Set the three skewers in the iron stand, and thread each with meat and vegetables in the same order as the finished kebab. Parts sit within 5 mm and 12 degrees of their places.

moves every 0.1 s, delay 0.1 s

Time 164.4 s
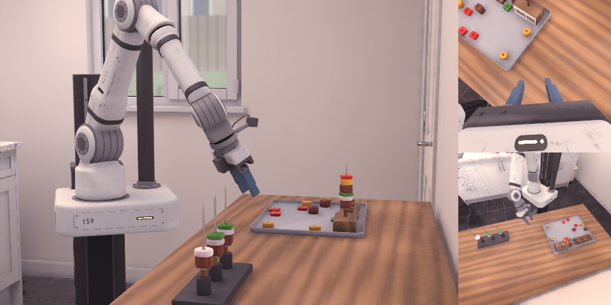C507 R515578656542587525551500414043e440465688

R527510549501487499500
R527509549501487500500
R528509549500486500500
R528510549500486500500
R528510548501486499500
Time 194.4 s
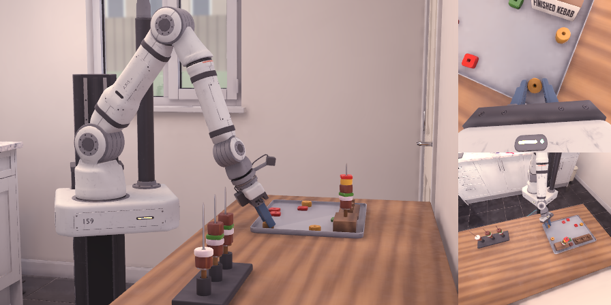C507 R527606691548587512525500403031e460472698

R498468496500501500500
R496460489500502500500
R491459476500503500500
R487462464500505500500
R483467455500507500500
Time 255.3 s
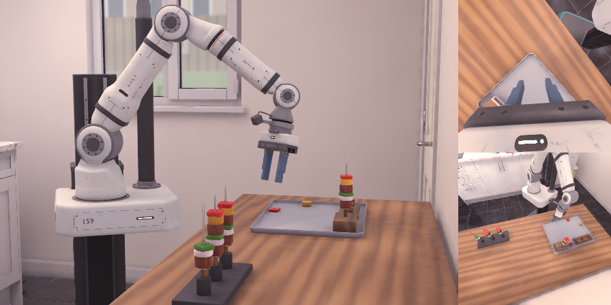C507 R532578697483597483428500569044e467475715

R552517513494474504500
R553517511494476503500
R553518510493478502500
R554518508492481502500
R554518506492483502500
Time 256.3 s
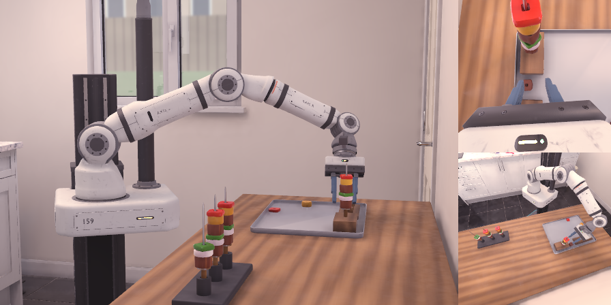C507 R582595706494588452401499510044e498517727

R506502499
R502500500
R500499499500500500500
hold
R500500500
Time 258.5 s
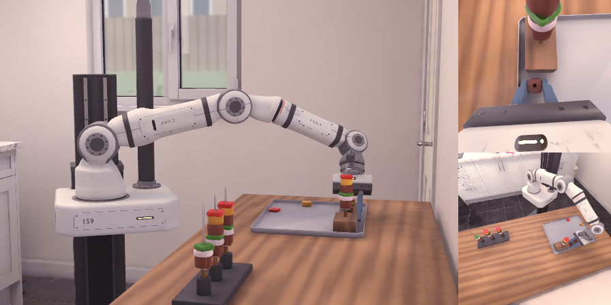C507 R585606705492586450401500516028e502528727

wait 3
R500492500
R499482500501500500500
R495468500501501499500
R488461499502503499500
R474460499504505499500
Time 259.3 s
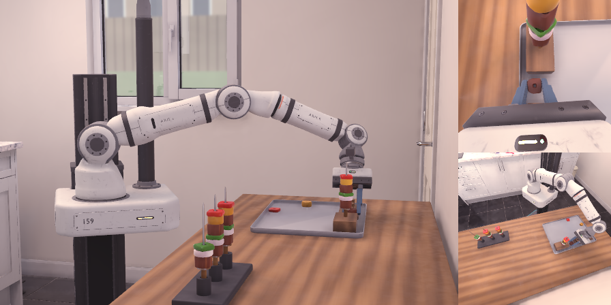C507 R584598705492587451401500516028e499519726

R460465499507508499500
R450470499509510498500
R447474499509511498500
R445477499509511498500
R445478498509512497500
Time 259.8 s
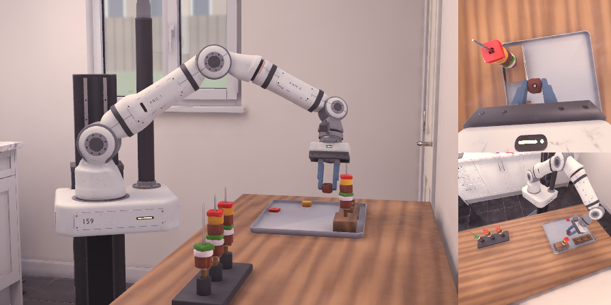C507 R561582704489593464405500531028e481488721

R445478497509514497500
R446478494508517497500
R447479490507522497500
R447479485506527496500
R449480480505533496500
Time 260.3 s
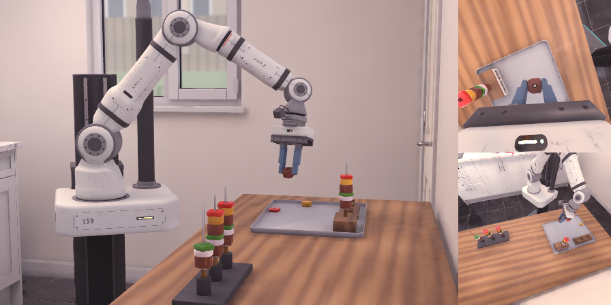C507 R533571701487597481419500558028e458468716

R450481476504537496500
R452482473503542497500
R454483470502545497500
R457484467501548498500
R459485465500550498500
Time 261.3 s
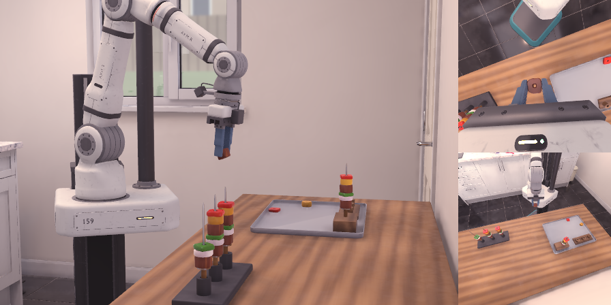C507 R490555669492599507563500578028e424456707

R474491461500551501500
R476491458500551501500
R478492455500550501500
R480493451501550500500
R482494447502550500500
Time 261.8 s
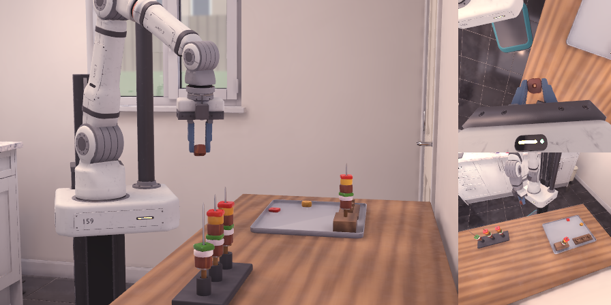C507 R478551647500599512600500499028e421456701

R485495445503548499500
R487497444503545499500
R490498443503542498500
R492499442503540497500
R495501441503537495500
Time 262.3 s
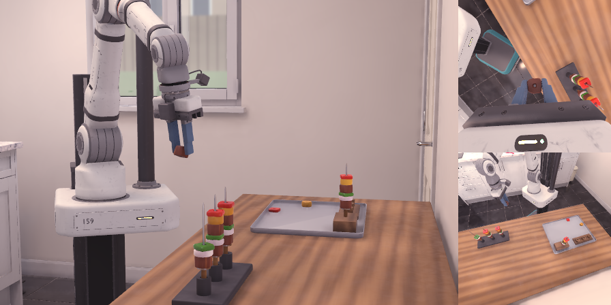C507 R471549618514598513568500426028e422461685

R498502440503534494500
R501503440502531494500
R503504440501529493500
R505505441500526492500
R507506440500524491500
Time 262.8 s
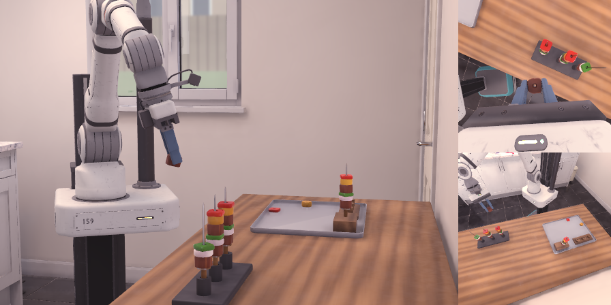C507 R471550588530595506517501401028e423471666

R511508440500521491500
R513508442499518491500
R513508447498515491500
R512507455497512492500
R510505467498508494500
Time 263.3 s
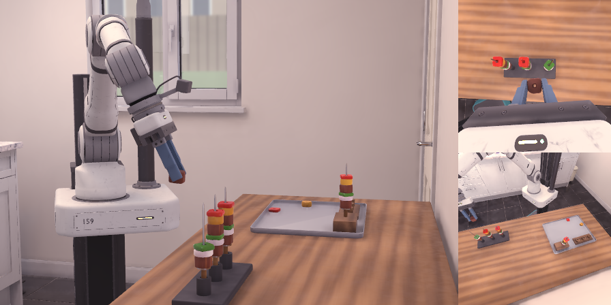C507 R476553558545589493483501401028e425486648

R508503478498505496500
R505501489
hold
hold
hold
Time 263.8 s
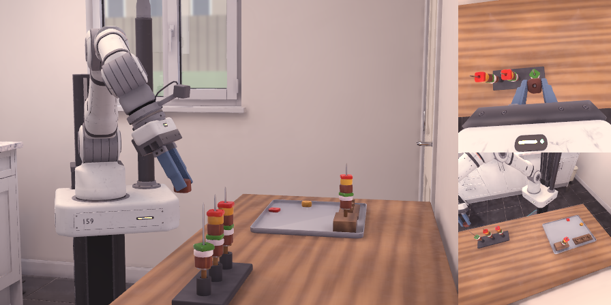C507 R479555550548587489477500403028e425490645

hold
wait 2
R505500499
R511500498
R518500497
R521500496
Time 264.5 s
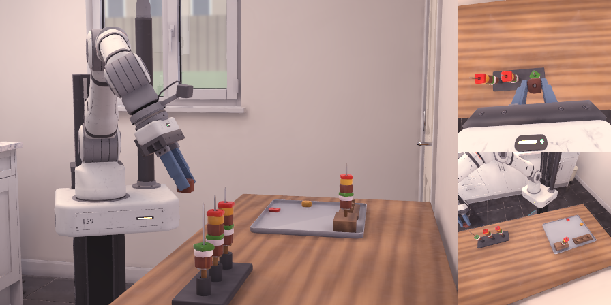C507 R482555550548587489477500403028e427492644

R518504496
R512509497
R506512499
R502512500
R500514501
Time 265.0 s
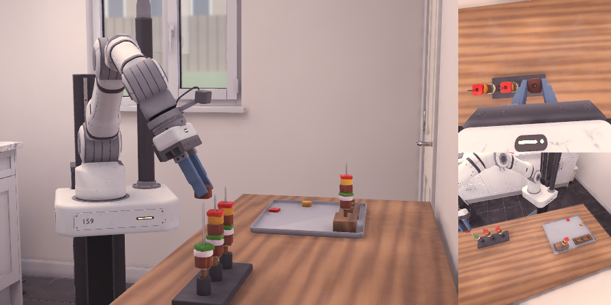C507 R488558548548587489477500403028e431496642

R500517500
R500524500
R500532501
R499535501
R499532501
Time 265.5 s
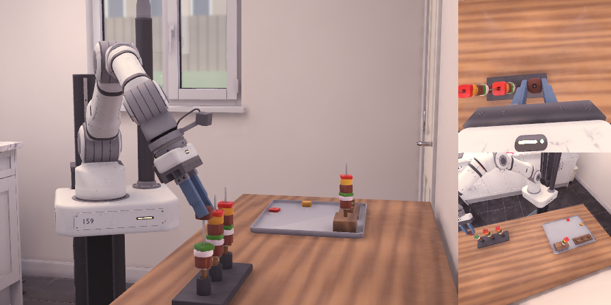C507 R489571548548587489477500403028e431499640

R499523500
R500514500
R500506500
hold
hold
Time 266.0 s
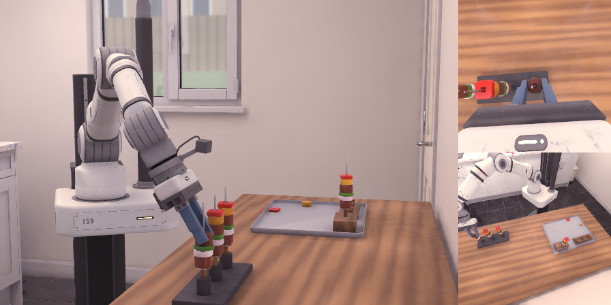C507 R488580548548587488477500403028e432501639

hold
R500500500500500500517
hold
hold
hold
hold
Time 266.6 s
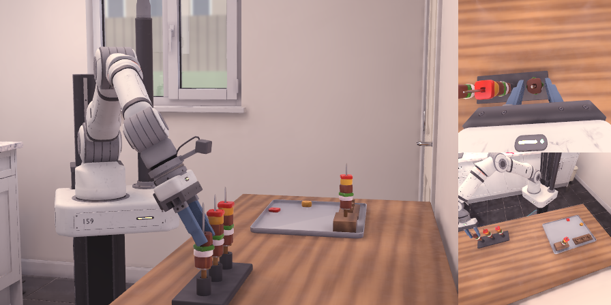C507 R488580548548587488477500403045e432501639

hold
R496498501
R489494503
R480488507
R470482511
R472479523500497500500
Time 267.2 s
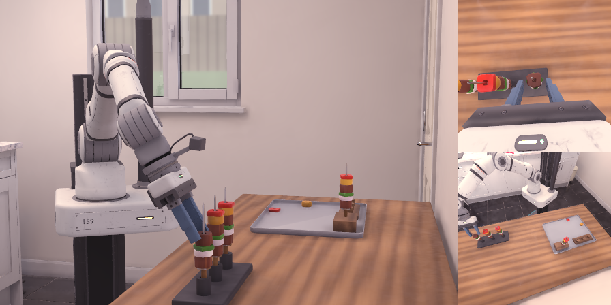C507 R483577550548587488477500403045e427495641

R483479538500494500500
R498481551501492500500
R507483556501491500500
R512485557500490500500
R515487558500489500500
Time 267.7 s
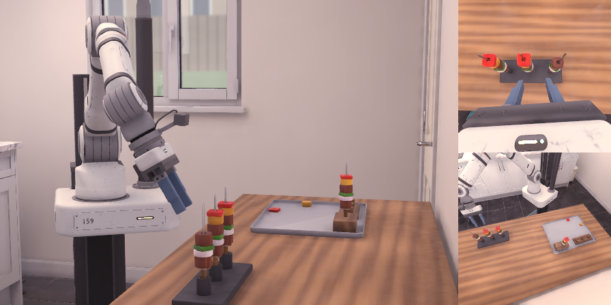C507 R478567572550586494488500401045e424477658

R517490558501489500500
R518494557501490500500
R520498557501490500500
R521501557500489500500
R522503556500489500500
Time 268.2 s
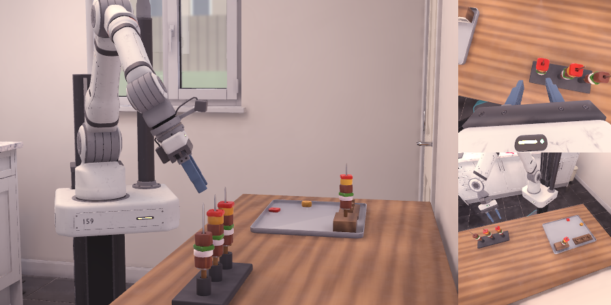C507 R487564602550587503506500400045e426467674

R523504555501490500500
R523505555501490500500
R523507555500490500500
R523507555500490500500
R523508554501490500500
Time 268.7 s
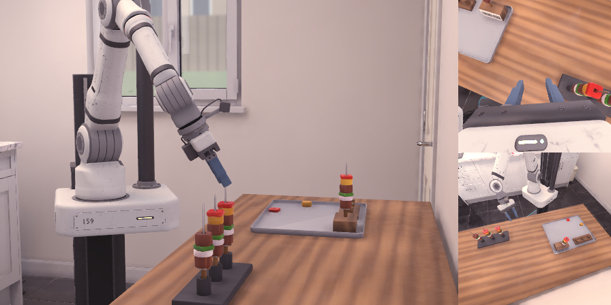C507 R499567630548587512524499403045e428462686

R524508554501490500500
R524509553500490500500
R524509554500490500500
R524509554501490500500
R524510553501490500500
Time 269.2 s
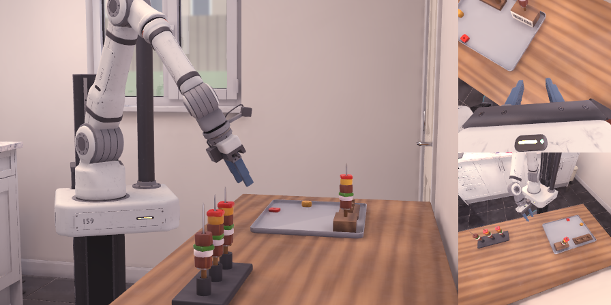C507 R511572658545587520541500409045e434461694

R524510553500490499500
R524510553500490499500
R524510553500490500500
R525511553501490500500
R525511553501490500500
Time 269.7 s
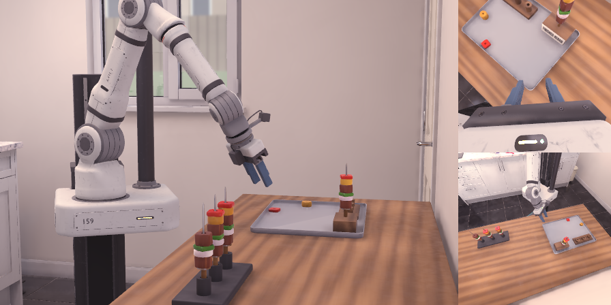C507 R523577685541587528557500418045e442462701

R524511552501490500500
R524511552500490500500
R525512552500490499500
R525512553500490499500
R525512552501491500500
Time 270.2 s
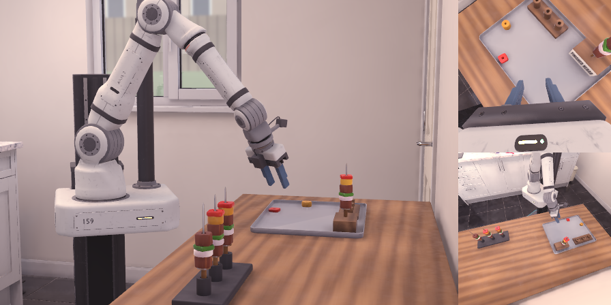C507 R536583713535587535570500429045e454467708

R525512552501491500500
R525512551500490500500
R524512551500490499500
R524512552501490499500
R525512552501490500500
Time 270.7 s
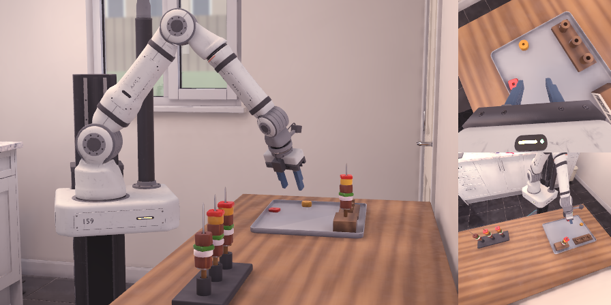C507 R549590740529587540582500442045e467475719

R524512549500491500500
R521511543500492499500
R516508534501494499500
R512505524501496500500
R508503514500497500500
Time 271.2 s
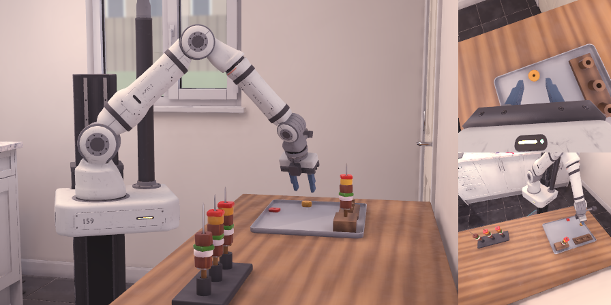C507 R559595762523587545589500454045e477484728

R503501506
hold
hold
hold
hold
R500507501500500500497
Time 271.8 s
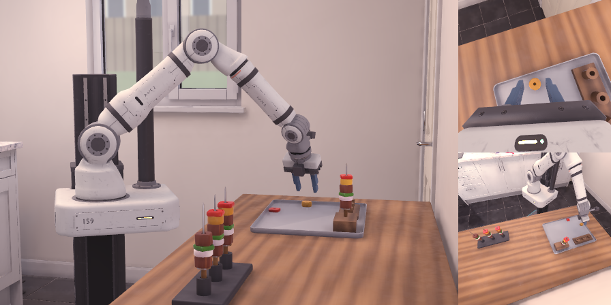C507 R560596764522587545590500456045e478485729

R501515503
R501522504
R500522502500500500497
R499518500
R500512500500500500497
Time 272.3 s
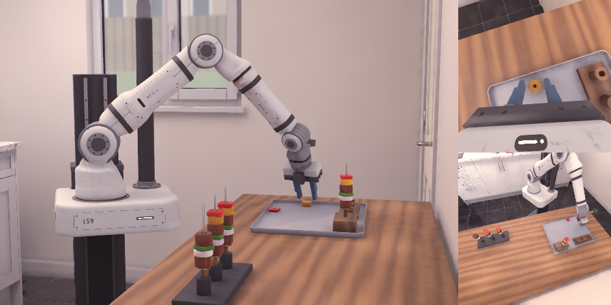C507 R560604765521587545590500456039e482490730

R500506500
R500502500500500500497
hold
R500500500500500500497
hold
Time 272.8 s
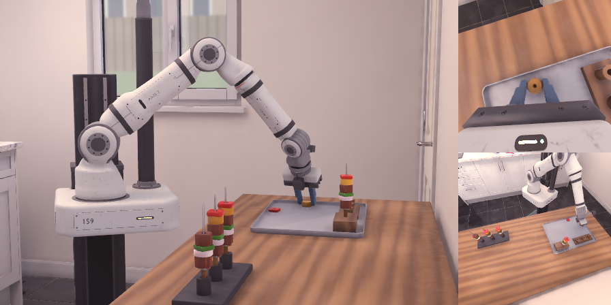C507 R561606765522587545590500456031e483491730

hold
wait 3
R500492500
R500482499
R498469495500501499500
R496462487500503500500
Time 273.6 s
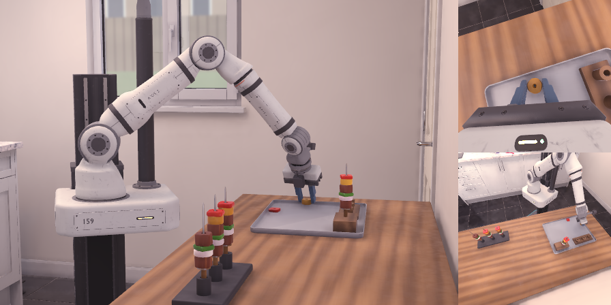C507 R560602765522587545590500456031e480487729

R490463473500505500500
R485469460500507500500
R481476451500509500500
R480481448500509500500
R480485447500509500500
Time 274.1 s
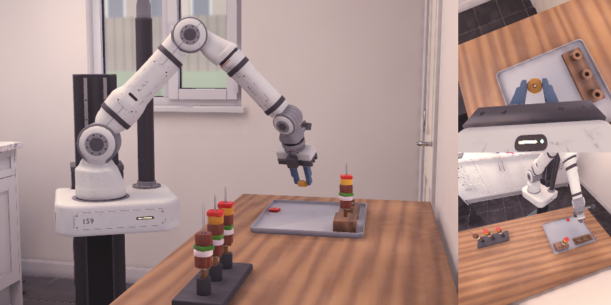C507 R554586747527587542584500446031e466474720

R480485447500510501500
R480484447500510501500
R480484447500510500500
R480485447500510500500
R479485447500509500500
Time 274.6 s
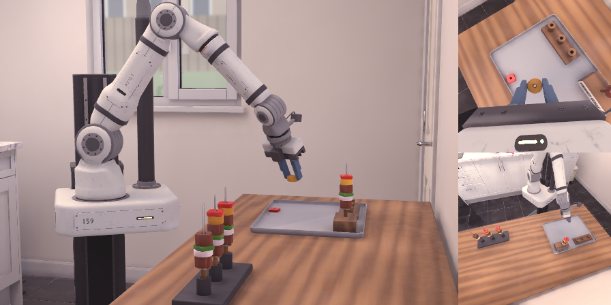C507 R543578720534586537573500432031e454466709

R479484447499509501500
R480484447499510501500
R480484447500510500500
R480485447500510500500
R480485446499509500500
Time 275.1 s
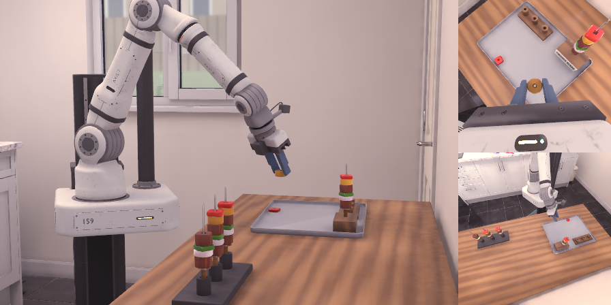C507 R533570692540586531561500421031e442462702

R480485447499509501500
R480485446500510501500
R479485446500510500500
R479486446500510500500
R480487446499510500500
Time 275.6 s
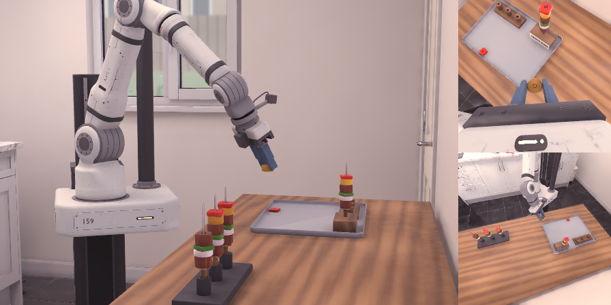C507 R522562665545586524546500411031e434460696

R480488446499510500500
R479489446500510500500
R479490445500510501500
R479491445500510501500
R479491445499510500500
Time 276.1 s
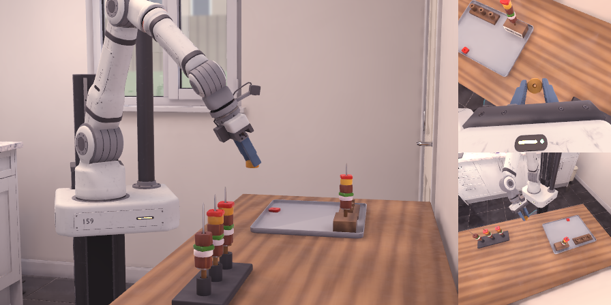C507 R512556636548587515530501405031e431462688

R479492445499510500500
R479493445500510500500
R479494445500510500500
R478495444499510500500
R478496445499510500500
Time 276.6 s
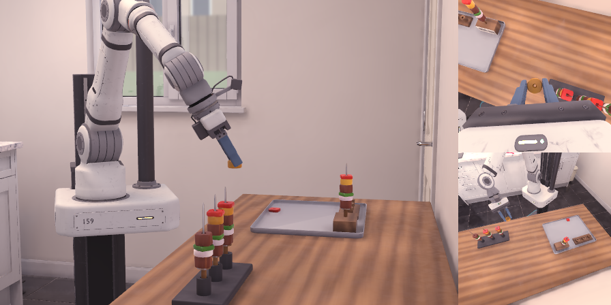C507 R501553608550586507513501401031e429466676

R479498445500510500500
R479500444500510500500
R479501444500510500500
R478502445499510500500
R478503445499511500500
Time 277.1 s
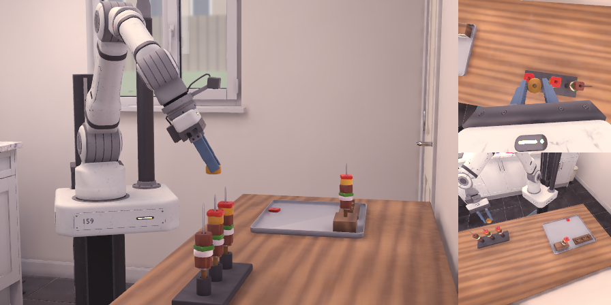C507 R490552579550587498495501400031e427476661

R479504446499510500500
R481506450500509500500
R483506457500508500500
R488505469500506500500
R492503480499504500500
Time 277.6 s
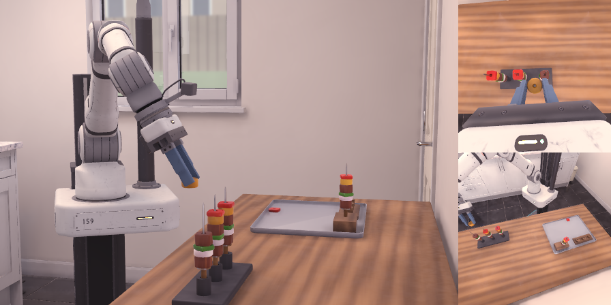C507 R480554554549587490479501402031e425488646

R496502490
hold
hold
hold
hold
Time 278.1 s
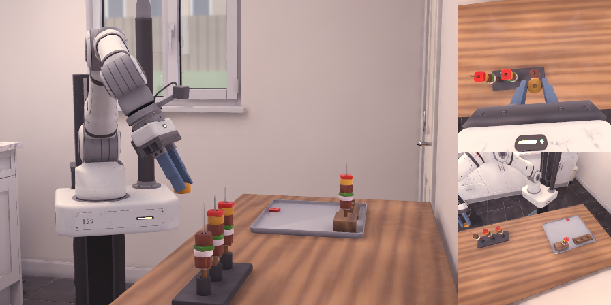C507 R478555550549587489477500403031e425490645

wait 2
R506499499
R512499498
R519499497
R522500497
R519503497
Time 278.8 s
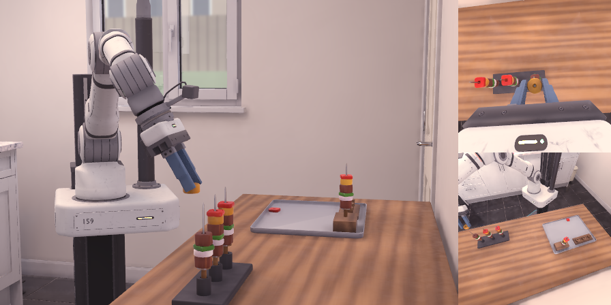C507 R485555549549587489477500403031e429493643

R512508498
R506511499
R502512500
R500513500
R499514500
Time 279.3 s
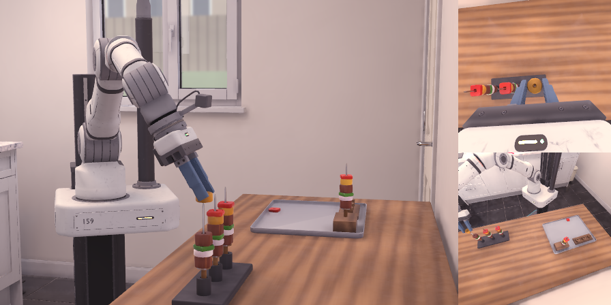C507 R489560548549587489477500403031e431496642

R499518500
R500523501
R500524501
R500522500
R500516500
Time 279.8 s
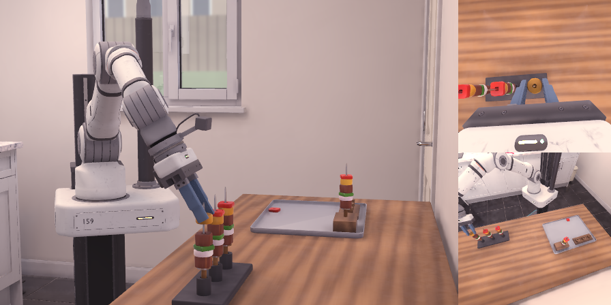C507 R489571548549586489477500403031e431498640

R500511501
hold
hold
hold
R500500500500500501514
